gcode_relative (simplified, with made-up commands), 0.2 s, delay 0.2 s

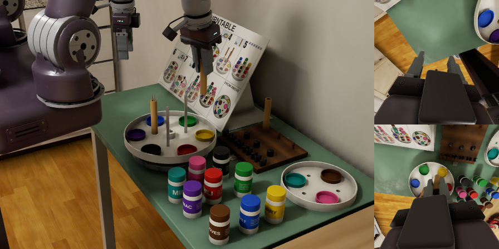R 461 -113 236, 18 2 -98, 18 -98 1, 17. L 410 197 200, 1 0 -100, -67 -74 0, 60. Base. Camera -275 -1000 704, 53 69 -48, 79 -61 0

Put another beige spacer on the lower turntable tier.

T1 G91 G1 X-7.6 Y5.2 Z-2.4 A0.2 B-0.1 C0.1 S0.0
